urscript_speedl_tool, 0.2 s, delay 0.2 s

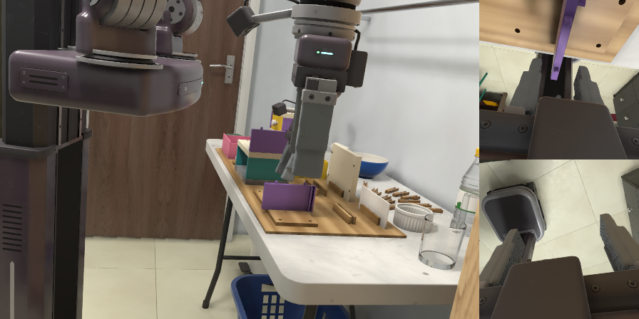R 83 103 494, 0 100 0, -8 0 -100, 94. L 140 273 1066, -31 95 -6, 19 0 -98, 42. Base. Camera 1124, 3 23 97, 99 -11 0

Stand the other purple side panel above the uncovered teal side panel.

speedl(in_tool([0.000, 0.000, 0.000, 0.00, 0.00, 0.00]), a=5) # right
rq_move(0) # right
speedl(in_tool([0.033, -0.003, 0.097, -0.02, 0.04, 0.01]), a=5) # left
rq_move(142) # left
set_base([0.000, 0.000, 0.00])
